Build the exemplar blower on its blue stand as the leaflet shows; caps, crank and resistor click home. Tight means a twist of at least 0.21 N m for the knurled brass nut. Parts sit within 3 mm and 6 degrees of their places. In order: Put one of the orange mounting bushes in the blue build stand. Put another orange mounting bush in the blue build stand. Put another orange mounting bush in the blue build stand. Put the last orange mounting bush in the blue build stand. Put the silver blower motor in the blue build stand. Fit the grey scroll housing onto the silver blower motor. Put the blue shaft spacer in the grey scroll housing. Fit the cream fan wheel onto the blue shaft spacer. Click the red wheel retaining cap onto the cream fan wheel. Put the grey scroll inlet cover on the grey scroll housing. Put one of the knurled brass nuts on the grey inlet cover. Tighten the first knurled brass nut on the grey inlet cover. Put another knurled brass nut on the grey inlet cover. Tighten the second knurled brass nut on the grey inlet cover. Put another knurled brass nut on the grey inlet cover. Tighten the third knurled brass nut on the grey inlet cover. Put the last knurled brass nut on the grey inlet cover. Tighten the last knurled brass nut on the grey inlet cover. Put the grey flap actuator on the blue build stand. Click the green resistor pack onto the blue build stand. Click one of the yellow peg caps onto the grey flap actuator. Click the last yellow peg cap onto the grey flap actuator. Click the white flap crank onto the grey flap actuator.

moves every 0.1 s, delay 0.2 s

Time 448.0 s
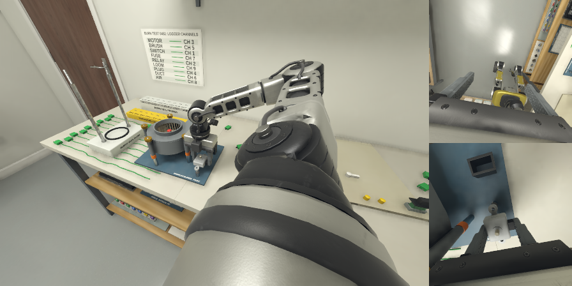C538 R488609360500600500593500464055e554528347 L425514217500600500540500592110e434479148 E434538

R500509500
R500512500500501500500
R500509500
hold
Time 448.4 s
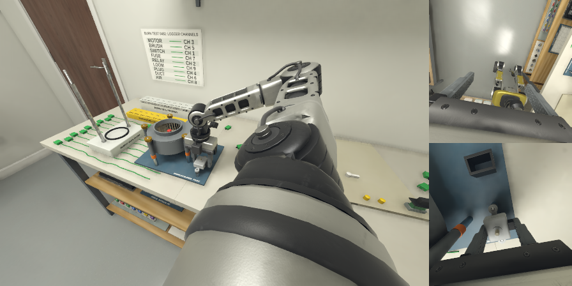C538 R488612360500600500593500464055e553528348 L425514217500600500540500592110e434479148 E434538

hold
R500501500500500500511
hold
R500498500
